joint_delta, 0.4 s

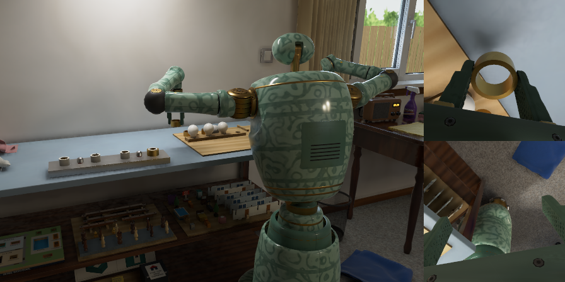R joints 139 72 -106 112 -118 124 16, 459 -369 171, 0 1 -100, -33 -94 -1, 110. L joints 118 86 -88 115 142 -126 42, 429 429 127, 1 -2 -100, 54 84 -1, 49. Torso joints 185. Base. Camera -1203 734 522, 92 -27 -28, -28 -96 1

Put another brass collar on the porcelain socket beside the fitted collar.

R503500500500499504499501 L528668507472520419391490 T498
